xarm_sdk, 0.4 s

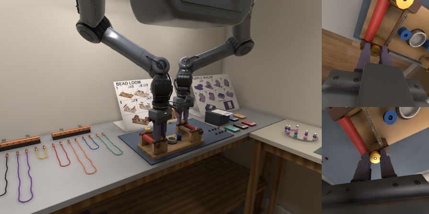R 281 -246 103, -1 0 -100, 28 96 0, 24. L 182 -35 101, 0 0 -100, 24 -97 0, 24. Base. Camera -459 417 457, 78 -56 -28, -57 -82 2
right.set_servo_cartesian([281.5, -245.5, 103.1, -180.0, -0.3, 163.8])
right.set_gripper_position(214)
left.set_servo_cartesian([182.0, -35.4, 101.3, -180.0, -0.2, 13.6])
left.set_gripper_position(214)
base.move(0.0, 0.0, 0.0)

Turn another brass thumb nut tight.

right.set_servo_cartesian([281.6, -245.2, 103.1, -180.0, -0.3, 198.3])
right.set_gripper_position(349)
left.set_servo_cartesian([181.6, -35.6, 102.3, -180.1, -0.1, 48.1])
left.set_gripper_position(350)
base.move(-0.1, 0.0, 0.0)
